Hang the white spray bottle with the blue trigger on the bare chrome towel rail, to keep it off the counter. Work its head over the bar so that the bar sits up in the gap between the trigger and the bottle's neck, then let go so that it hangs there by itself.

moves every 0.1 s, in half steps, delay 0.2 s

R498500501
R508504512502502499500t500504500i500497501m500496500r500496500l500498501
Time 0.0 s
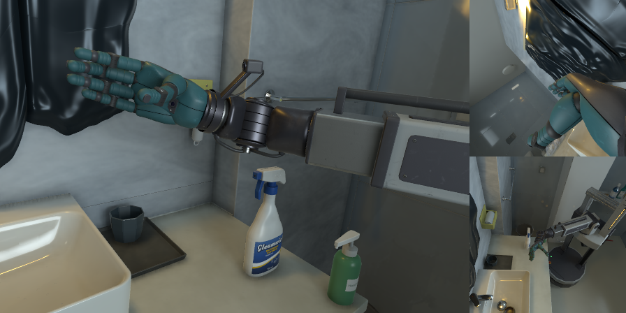C516 R466507344456491411415470544093t515490622i521603619m504605623r487605619l472601598e532524366

R520510527506502498500t500505500i500496501m500495500r500495500l500497502
R536516548511504495500i500496501m500495500
R550522565515508493500t500504500m500496500r500496500
R560524578518510491500m500497500l500498501
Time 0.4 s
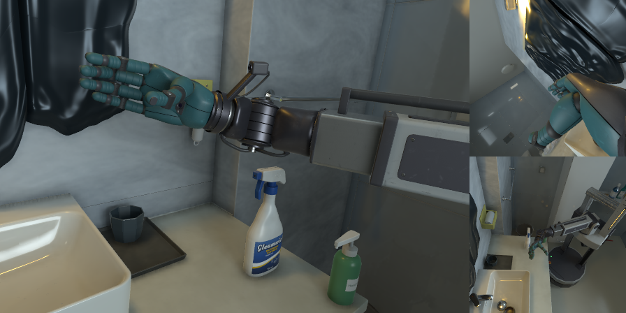C516 R469509347455494411416470544091t515494622i521600620m504601623r488601620l472599600e535524368

R565528584518510491500
R566528586520510490500i500499501
R566528586518512488500t500501500i500497501m500499500r500499500l500499501
R564528587518512488500i500498501r500500499
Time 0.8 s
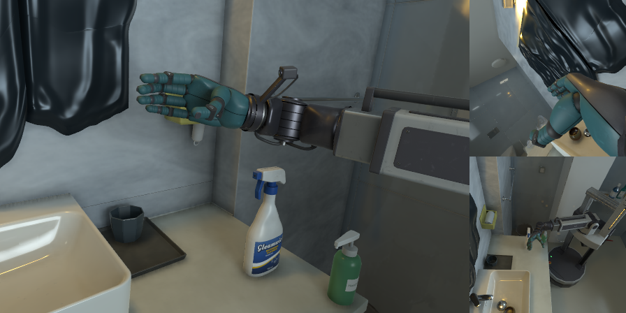C516 R482514364449508414417470547086t515497622i521599620m504598623r488598620l472597601e548523378

R564528587516512487500
R563526586516512487500r500501500
R566526586515514486500
R566528583515514486500
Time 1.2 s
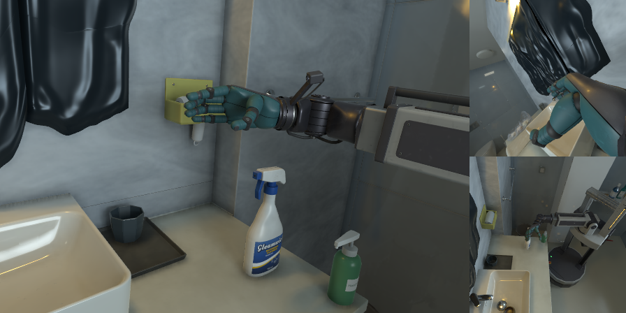C516 R496521382442522421419471551084t515498622i521597621m504597623r488598619l472596601e562522389

R566528583513516487500
R566528583512516485500
R568530582511516483500
R568532580509516485500
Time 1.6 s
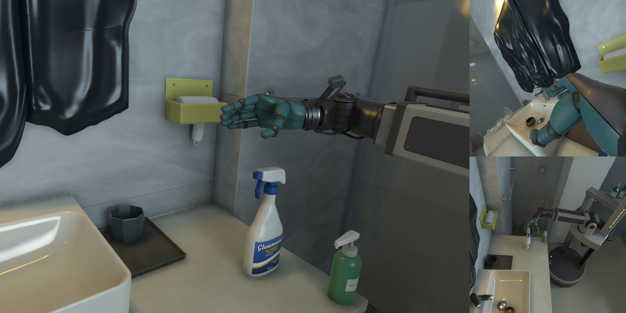C516 R510527399437535431422474557084t515498622i521597621m504597623r488598619l472596601e576521398

R570534578509516485500
R571538576508516483500
R570540574508516483500
R567546571507516481500
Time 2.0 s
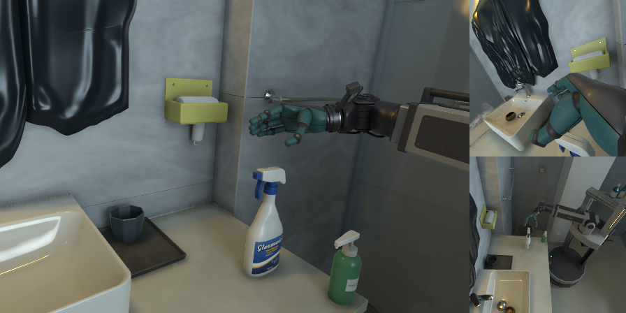C516 R526534416434546440427478565084t515498622i521597621m504597623r488598620l472596601e589521406

R566552569507516481500
R562562562506516480500
R556572557506516477500
R537584543505512475500
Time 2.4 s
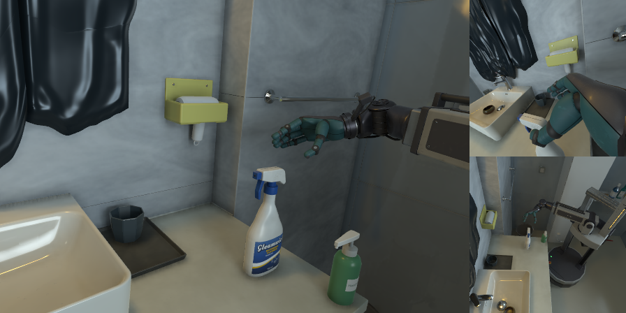C516 R541544430434556450433484572084t515498622i521597621m504597623r488598620l472596601e600523413

R520598527504510473500
R497604507506506472500
R475600488507500474500
R465586475506496480500
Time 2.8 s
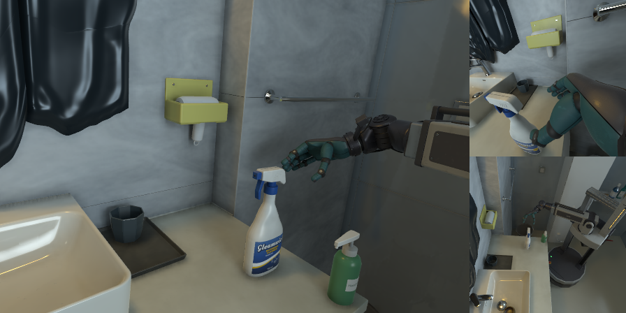C516 R548563438440568457437494577084t515498622i521597621m504597623r488598620l472596601e605530416

R468566473506496484500
R478540481505498490500
R489516490
hold
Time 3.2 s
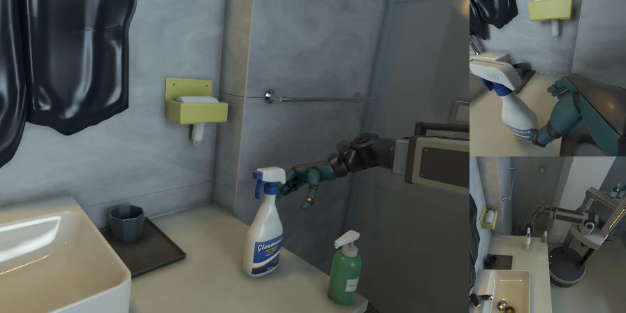C516 R543580434451577458435499576084t515498622i521597621m504597623r488598620l472596601e597540413

R497500499
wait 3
R496500498
hold
hold
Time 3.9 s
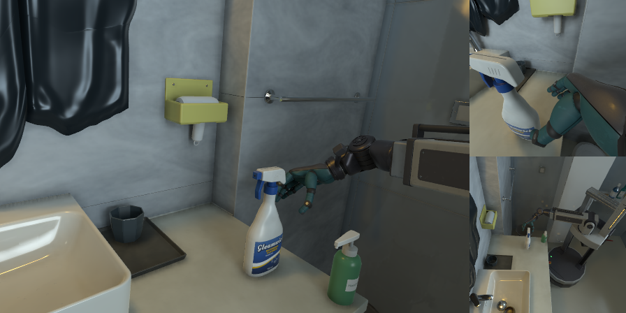C516 R542581433452577459435500576084t515498622i521597621m504597623r488598620l472596601e596541412

R496502498
R486510485t500503500i500496501m500496500r500496500l500497501
R473522470499498498500t500505500i500495501m500495500r500495500l500496502
R465532461m500495500l500497501
R463540457t500504500i500496501m500495500r500495500
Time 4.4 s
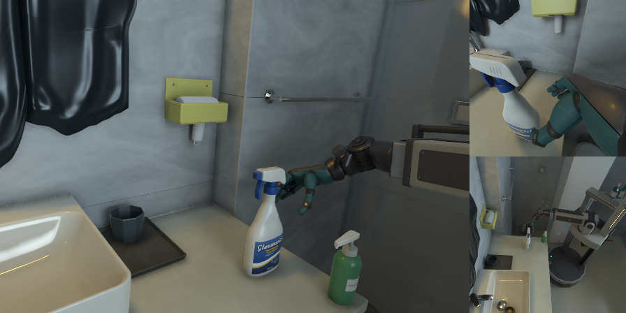C516 R541582432452577459435500576083t515498622i521596621m504596623r488598620l472595602e595541411

R463546462t500504500i500496501m500495500r500495500l500498501
R467548467i500493501m500495500r500495500l501496501
R472544475t500503500i500493500m500495500r500495500l501496501
R478534481t500503500m500495500r500495500l500497501
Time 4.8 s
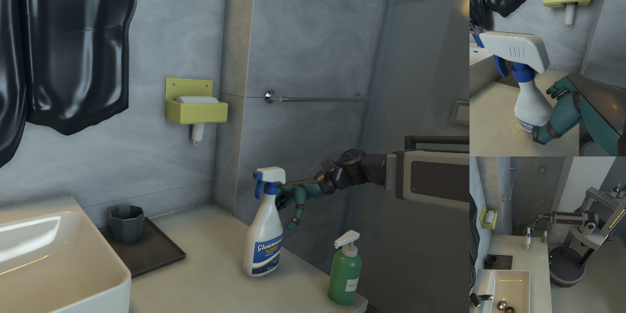C516 R534590424453577458434501575071t515504622i521590623m504590623r488591620l472592603e589548405

R485520488t500503500i500496500m500495500r500495500l500501500
Rt500503500i500494500m500495500r500495500
Rt500503500i500498500m500495500r500495500l500499500
Rt500504500m499500500r500495500l500497501
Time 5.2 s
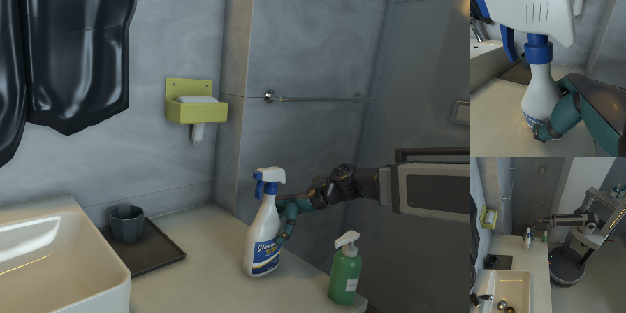C516 R529597420453577458434500575061t515508622i521583623m504584623r488585620l472589604e585553401

Rt500504500m500501500r500495500
Rt500504500r500499500l500500501
Rt500504500r500500499l500498501
Rl500497501
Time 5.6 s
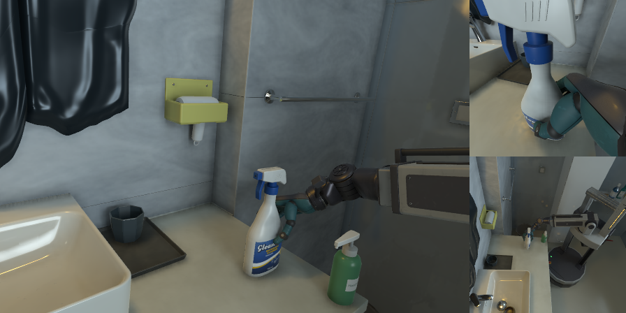C516 R529597420453577458434500575055t515512622i521582623m504583623r488580620l472587605e585553401

Rt500505499i500495500m500498499r500499500l500495501
Rt501521496i499485500m500492499r500497500l500493502
Rt503535489i499477498m500488498r500494500
Rt504539486i499475497m500487498r500493500
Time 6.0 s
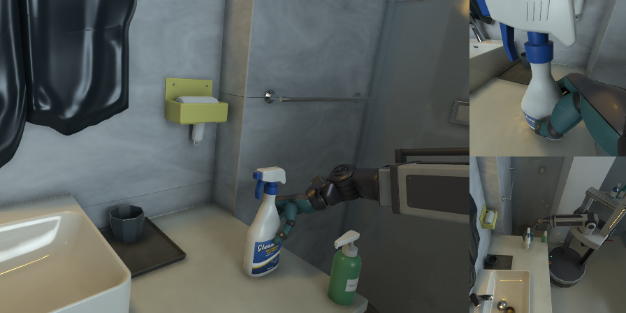C516 R529597420453577458434500575053t515515622i521583623m504583623r488582619l472584606e585553401

R499498498l500498500
R498484501500504500500i500475496r501493499
R494464506500508500500m501487497
R487436516500512500500i500475496r501493499
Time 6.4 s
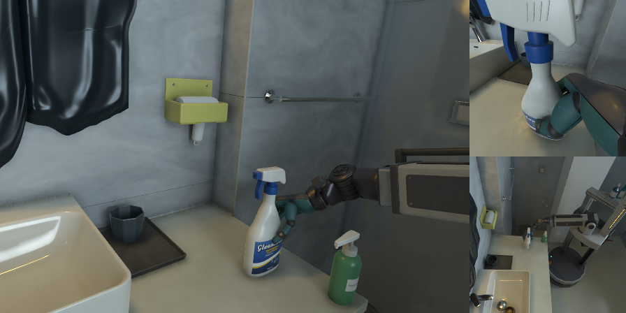C516 R529597420453577458434500575050t515517622i521581623m504582623r487580620l472578607e585553401

R484414527500514500500t504539484
R484402534501518502500
R490400543501522502500
R504406554499528503500
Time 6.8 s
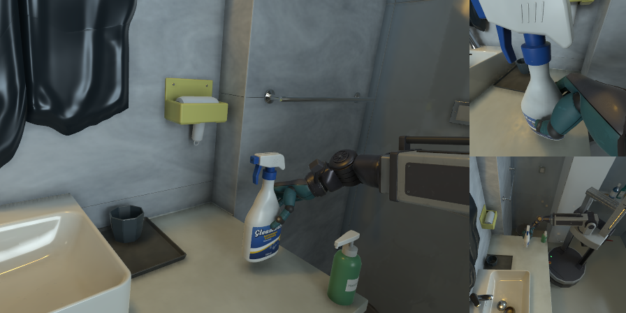C516 R527586423450578462440501580050t515516622i521580623m504581623r488579619l472578607e584544401

R524420566499534503500
R542438573502536503500
R555456577502538503500
R563468578499538503500
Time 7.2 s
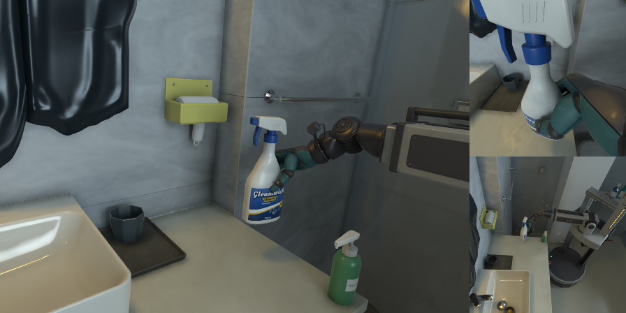C516 R528568435443577472457501590049t515516622i521580623m504581623r488580619l472578607e584530403

R566470576501538502500
R570472571501538502500
R571472566501540502500
R572472563501540502500
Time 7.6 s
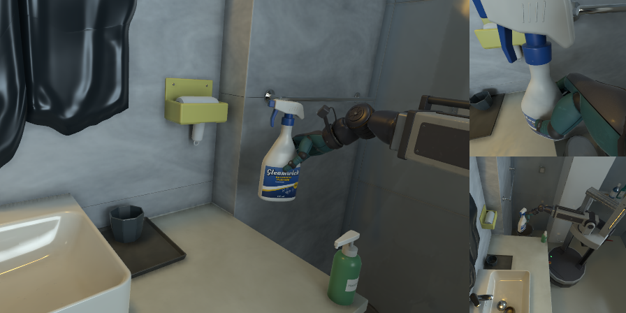C516 R539561449437576486479500598049t515516622i521580623m504581623r488580619l472578607e591524407

R571472558501538502500
R573472553501538502500
R574472547501538502500
R573474543502538499500
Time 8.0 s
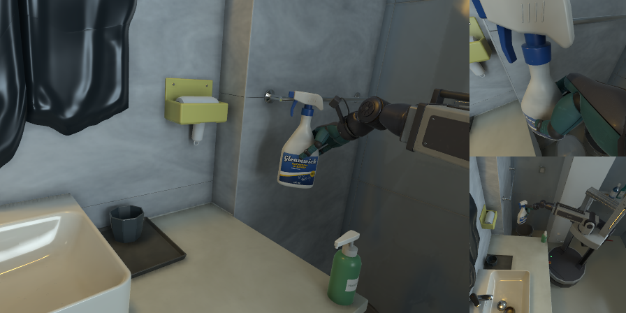C516 R556555465434575507510500599049t515516622i521580623m504581623r488580619l472578607e598521410

R576474539502538499500
R576476536501538502500
R573478536501540502500t505540485m500489498
R567476547500540500500
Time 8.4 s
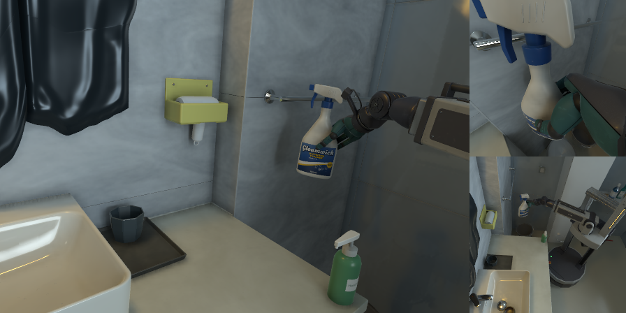C516 R572550475438575525536500593049t515516622i521580623m504581623r488580619l472578607e603517412

R552474562500538500500
R517480575501534502500
R484488577501530502500
R462492566502524499500
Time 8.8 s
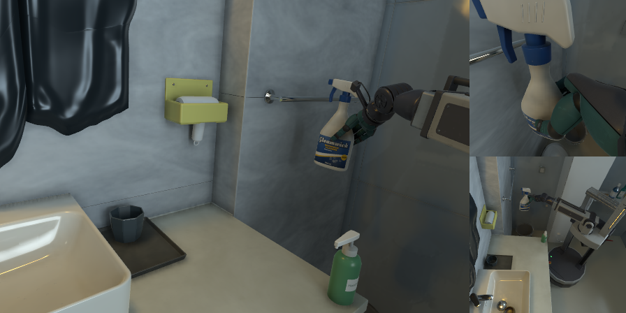C516 R585546483445574539558500581050t515516622i521580623m504581623r488580619l472578607e605513417

R461496547502516499500
R474498522
R489496505500502500500
hold
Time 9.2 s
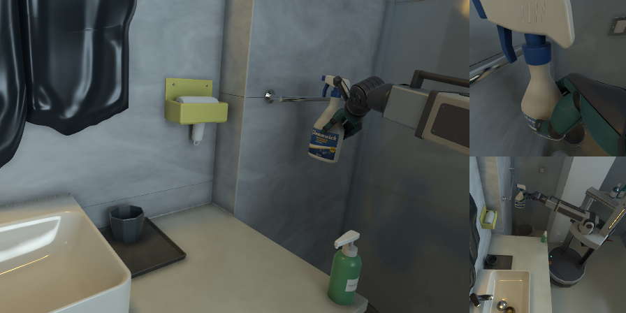C516 R582544500454573550574501568050t515516622i521580623m504581623r487580619l472578607e595512430

hold
hold
hold
R488494510
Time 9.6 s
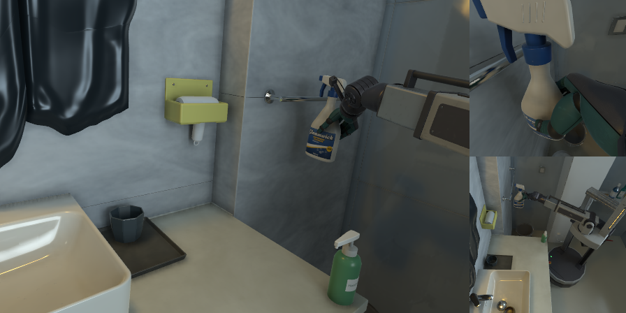C516 R581544501454573550574501567050t515516622i521580623m504581623r487580619l472578607e593512431

R476492522501500502500
R467490531502500503500
R467490533505500504500
R467490533
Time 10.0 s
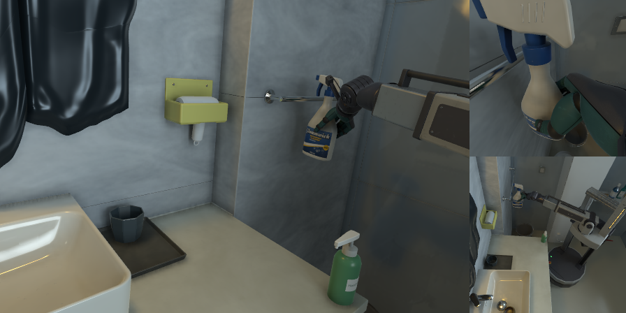C516 R578544504454573550574501567050t515516622i521580623m504581623r487580619l472578607e591512434

R469494530502498503500
R477502520502498503500
R487512509502500503500
R492518503
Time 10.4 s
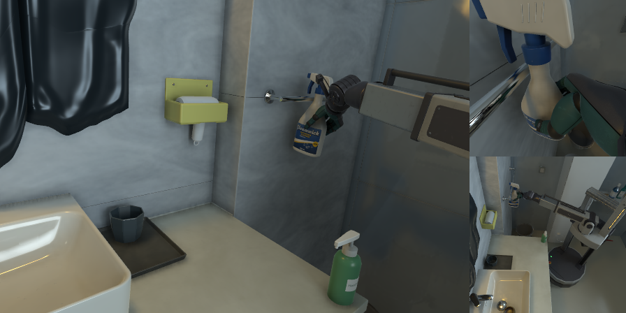C516 R572543512451571551574502568050t515516622i521580623m504581623r487580619l472578607e586512441

R496522501503500501500
R497520499503500501500t506540485
R496516498
R496514498501500502500
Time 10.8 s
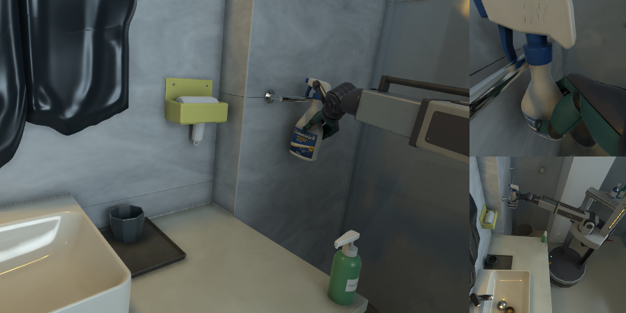C516 R571548513451569553574501568050t515516622i521580623m504581623r487580619l472578607e585516443

R497514499
R497512499
R497510499
hold
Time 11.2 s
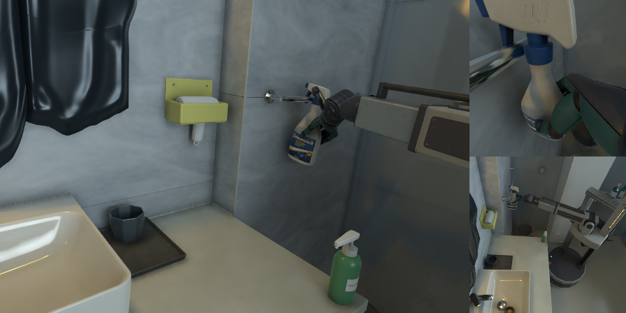C516 R570552514450568553574502567050t515516622i521580623m504581623r487579619l472578607e585520443

R498502497500500500500
hold
hold
R497504499t502532491i499482498m500492499r500496500l500499500
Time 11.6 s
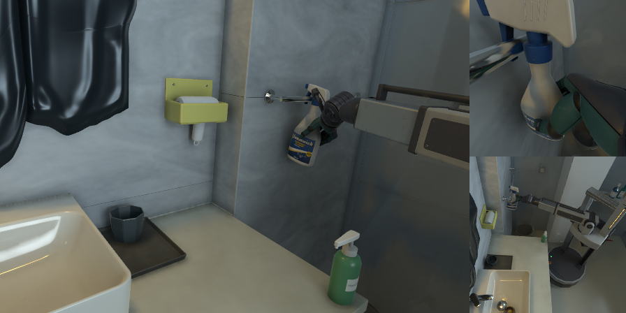C516 R570553513450568553574501568050t517516622i522580623m504581623r488579619l472578607e585522443

Rt500511498i500494500m500497500r500499500l500500501
R497502499t499500500i500501500m500501500r500501500
Rt500499500l500501500
Ri500501500m500501500r500501500l500502500
Rt500500499m500501500r500501500
Rt499498500i500503500m500503500r500503500l500504499
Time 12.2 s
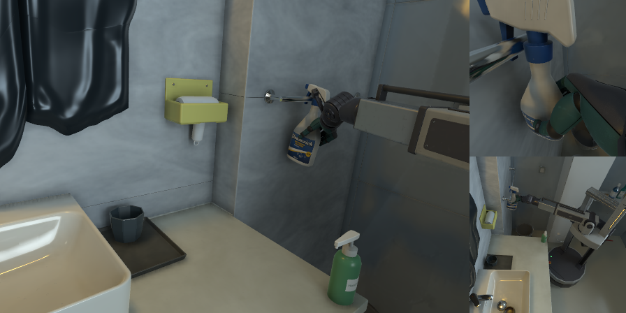C516 R570553514450568553574501568053t517513622i522582623m504582623r488580619l472578607e585522443

R501498497t499494500i499507500m500506500r500507500l500507498
R508494487t498490500i499509499m500509500r500510500l501508498
R518490476t499491500i499510499m500511500r500511500l501508497
R533484459t499491500i500509498m500511500r500509500l500508497
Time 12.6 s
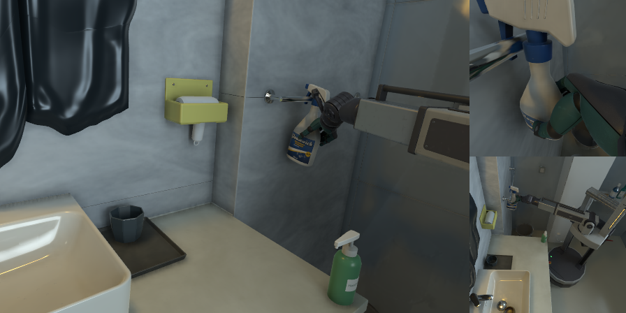C516 R571553513450568553574502568062t517509622i521587623m504586623r488585619l472584606e585522443

R544480447t499492500i500509498m500511500r500510500l500508497
R552476437t499491500i500509498m500510500r500511500l499508497
R554476436t500491500r500510500l500508496
R555476438l499507496
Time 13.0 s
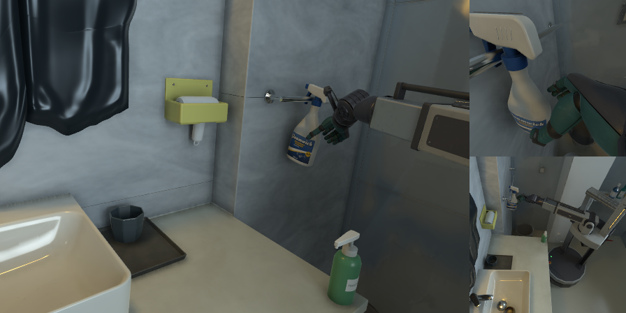C516 R578550504450568553574502568086t515498622i521599621m504600623r488598619l473594602e591520435

R552478440r500502500
R544480447
R533484459
R516490477
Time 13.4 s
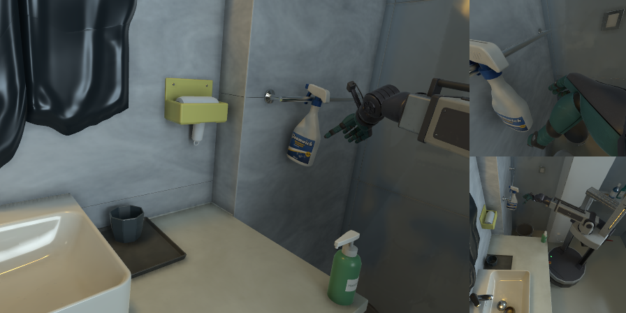C516 R590545491450568553574502568093t515490622i521603619m504605623r488606619l472602598e602516422

R505498492
hold
hold
hold
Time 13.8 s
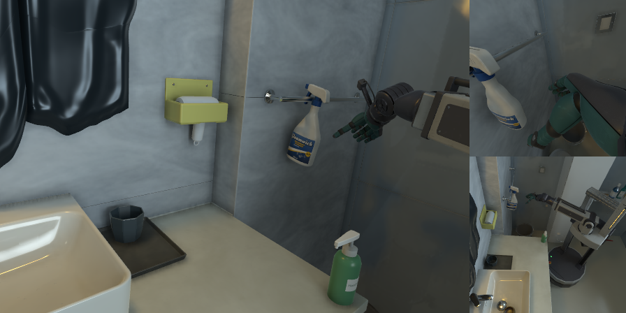C516 R593544487450568553574502568093t515490622i521603619m504605623r488606620l472602598e606514416

hold
hold
hold
hold
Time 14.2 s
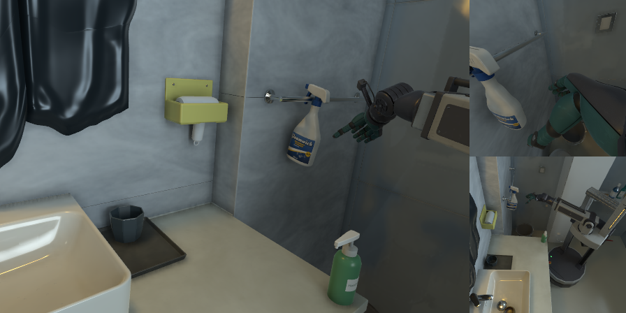C516 R593544487450568553574502568093t515490622i521603619m504605623r488606620l472602598e606514416

hold
hold
hold
hold
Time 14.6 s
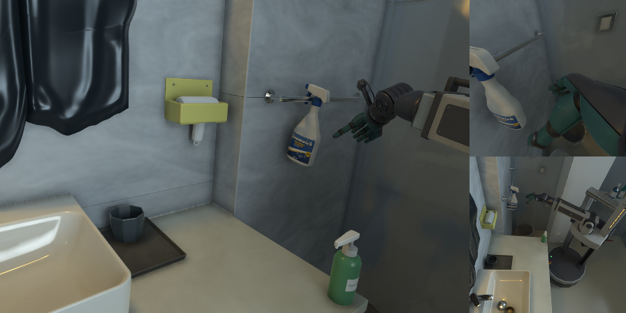C516 R593544487450568553574502568093t515490622i521603619m504605623r488606620l472602598e606514416

done
